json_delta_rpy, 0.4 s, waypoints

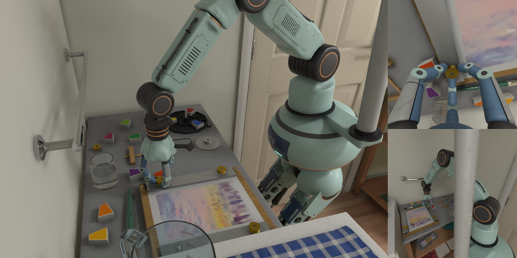R 517 148 862, 0 1 -100, 71 70 1, 24, tips 0 -20 148, 17 11 148, -18 10 147. Base. Camera 598 806 1425, -23 -83 -51, -96 26 0

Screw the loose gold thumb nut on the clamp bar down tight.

{"arm": {"position": {"x": 0.4, "y": 0.1, "z": 0.8}, "rotation": {"roll": 0.0, "pitch": 0.0, "yaw": -30.0}, "grip": 0.04, "thumb": {"thumb_x": 0.0, "thumb_y": 25.2, "thumb_z": -14.4}, "index": {"index_x": -29.5, "index_y": -17.8, "index_z": -20.8}, "middle": {"middle_x": 28.2, "middle_y": -16.7, "middle_z": -19.7}}, "base": {"forward": 0.0, "left": 0.3, "turn_left": 0.0}}
